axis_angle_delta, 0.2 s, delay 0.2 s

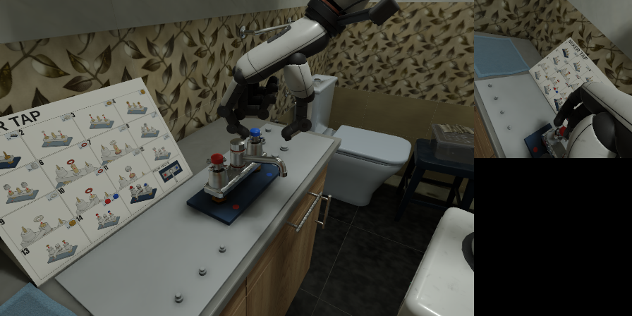R 463 166 233, 1 0 -100, 77 64 1, 33, tips 22 28 161, 22 104 163, 9 62 106, -14 57 94, -30 56 84. Base. Camera 192 515 453, 60 -61 -52, -72 -69 -2

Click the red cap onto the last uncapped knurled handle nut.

position: 2.3 -2.9 -3.6; rotation: -0.01 0.00 1.00 17.3; gripper: 3.4; thumb: 0.0 0.0 0.0; index: 0.0 0.0 0.0; middle: 0.0 0.0 -0.1; ring: 0.0 0.0 0.0; little: 0.0 0.0 0.0
base: 0.0 0.0 0.0
